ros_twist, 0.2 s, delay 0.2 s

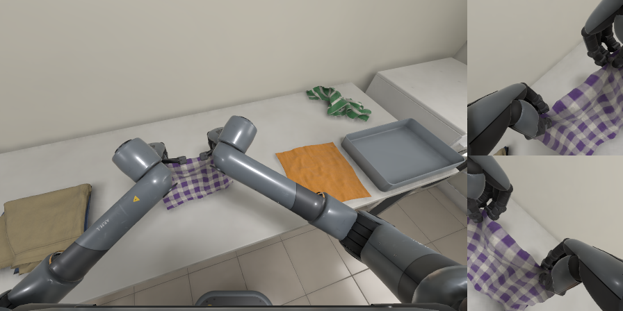R 550 51 973, 3 1 -100, 91 42 3, 0, tips 17 43 121, 25 59 125, 6 60 124, -13 54 121. L 493 219 974, 2 2 -100, -96 -27 -3, 0, tips 17 -42 122, 24 -58 125, 6 -58 124, -13 -52 121. Base. Head 0 52. Camera 126 0 1503, 62 0 -78, 0 -100 0

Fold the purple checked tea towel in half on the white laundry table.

right_twist: {linear: {x: 0.027, y: 0.010, z: -0.001}, angular: {x: -0.01, y: 0.02, z: 0.00}}
right_gripper: {position: 0.000}
right_thumb: {thumb_x: 0.000, thumb_y: 0.000, thumb_z: 0.000}
right_index: {index_x: 0.000, index_y: 0.000, index_z: 0.000}
right_middle: {middle_x: 0.000, middle_y: 0.000, middle_z: 0.000}
right_ring: {ring_x: 0.000, ring_y: 0.000, ring_z: 0.000}
left_twist: {linear: {x: 0.025, y: 0.008, z: -0.002}, angular: {x: 0.00, y: 0.02, z: 0.00}}
left_gripper: {position: 0.000}
left_thumb: {thumb_x: 0.000, thumb_y: 0.000, thumb_z: 0.000}
left_index: {index_x: 0.000, index_y: 0.000, index_z: 0.000}
left_middle: {middle_x: 0.000, middle_y: 0.000, middle_z: 0.000}
left_ring: {ring_x: 0.000, ring_y: 0.000, ring_z: 0.000}
cmd_vel: {linear: {x: 0.000, y: 0.000}, angular: {z: 0.00}}
head: {pan: 0.00, tilt: 0.00}
